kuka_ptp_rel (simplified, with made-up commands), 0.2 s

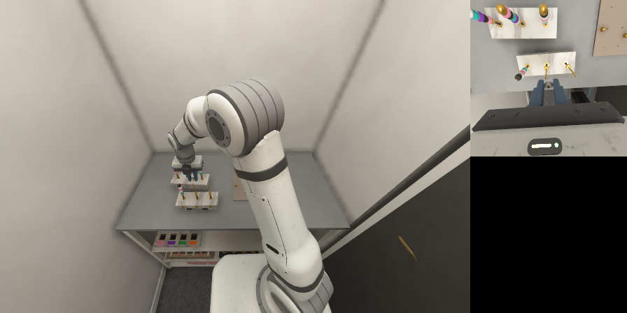R joints -40 25 105 -1 49 40, 454 325 1062, 1 -1 -100, 0 -100 1, 17. Torso joints 581. Base. Camera 5 148 1617, 72 -2 -69, -3 -100 0

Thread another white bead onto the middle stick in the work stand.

PTP_REL {A1 -0.62, A2 0.34, A3 -0.18, A4 -0.05, A5 -0.17, A6 0.65}
GRIP(15.4)
